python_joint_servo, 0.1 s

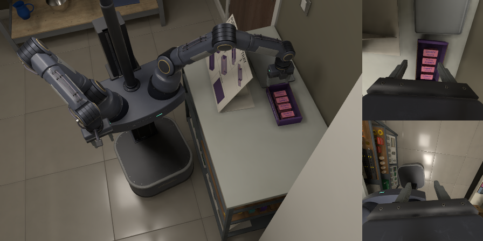R joints -9 -5 2 117 -20 73 18, 317 -227 282, 0 0 -100, 0 -100 0, 60. L joints 26 35 -51 75 21 62 91, 318 643 146, 1 1 -100, 28 96 1, 80. Torso joints 580. Base. Camera 1081 -146 1545, -48 17 -86, 43 90 -6
right.servo_j([-0.163, -0.082, 0.039, 2.036, -0.355, 1.280, 0.320])
right.gripper.move(0.060)
left.servo_j([0.448, 0.606, -0.885, 1.315, 0.367, 1.081, 1.585])
left.gripper.move(0.080)
torso.move(0.580)
base.move(0.000, 0.000, 0.000)

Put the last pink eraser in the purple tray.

right.servo_j([-0.162, -0.081, 0.039, 2.036, -0.354, 1.280, 0.319])
left.servo_j([0.422, 0.582, -0.899, 1.325, 0.348, 1.098, 1.598])
